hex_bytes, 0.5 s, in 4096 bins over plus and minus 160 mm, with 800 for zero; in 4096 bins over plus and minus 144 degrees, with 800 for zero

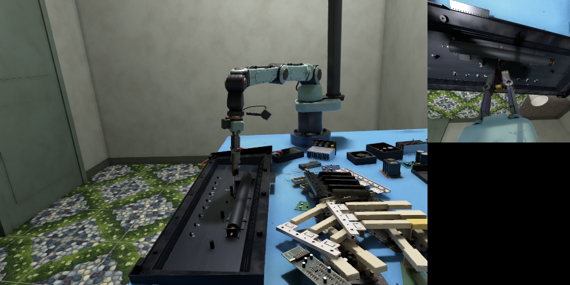R 35 267 756, -9 99 -11, 24 -8 -97, 14. Camera 391, -3 28 96, 100 10 0

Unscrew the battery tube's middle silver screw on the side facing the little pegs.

7F87E67FE80480446CFFF
